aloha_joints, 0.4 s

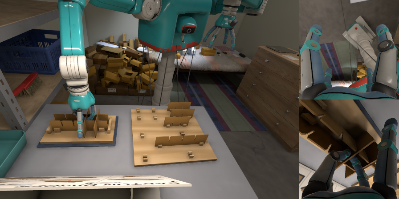R joints 5 105 -54 83 119 -46 -80, 228 -705 64, 0 0 -100, 58 81 0, 0, tips 0 -4 123, 85 0 117, 0 7 123, -81 0 120. L joints 98 14 -64 90 -84 99 6, 347 -65 299, 0 0 -100, 0 -100 0, 126, tips 0 73 123, 73 0 123, 0 -73 123, -73 0 123. Torso joints 489. Base. Camera 683 -837 486, -57 58 -58, 66 74 9
[1.713, 0.251, -1.113, 1.570, -1.460, 1.720, 0.105, 1.00, 0.000, 0.073, 0.123, 0.073, 0.000, 0.123, 0.000, -0.073, 0.123, -0.073, 0.000, 0.123, 0.092, 1.837, -0.946, 1.449, 2.083, -0.800, -1.397, 0.00, 0.000, -0.004, 0.123, 0.085, 0.000, 0.117, 0.000, 0.007, 0.123, -0.081, 0.000, 0.120, 0.489, 0.000, 0.000, 0.000]

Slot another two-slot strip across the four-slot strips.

[1.714, 0.251, -1.113, 1.570, -1.459, 1.720, 0.105, 1.00, 0.000, 0.073, 0.123, 0.073, 0.000, 0.123, 0.000, -0.073, 0.123, -0.073, 0.000, 0.123, 0.093, 1.831, -0.947, 1.453, 2.076, -0.798, -1.390, 0.00, 0.000, -0.007, 0.123, 0.085, 0.000, 0.118, 0.000, 0.009, 0.123, -0.082, 0.000, 0.120, 0.489, 0.000, 0.000, 0.000]
